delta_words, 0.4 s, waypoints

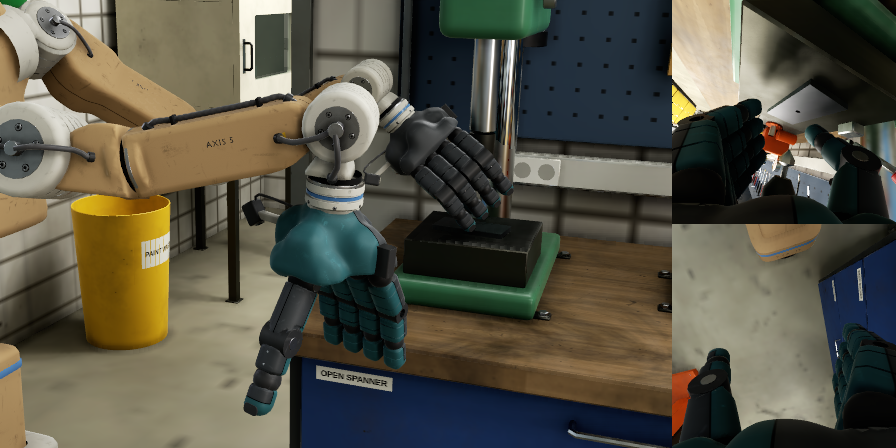R -13 398 884, -8 100 4, 58 1 81, 156, tips 0 -96 181, 43 93 184, 14 93 184, -14 93 184, -43 93 184. L 239 347 1428, 70 70 -15, -6 27 96, 61, tips 0 45 180, 43 -41 183, 14 -41 183, -14 -41 183, -43 -41 183. Camera 501, 0 26 96, 100 -2 0

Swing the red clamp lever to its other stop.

R right 0i500500500m500500500r500500500l500500500 L left 65 up 16 near 8 tipnear 3 ccw 8 tipleft 1 close 1t500499500i500500500m500501500r500501500l500501500
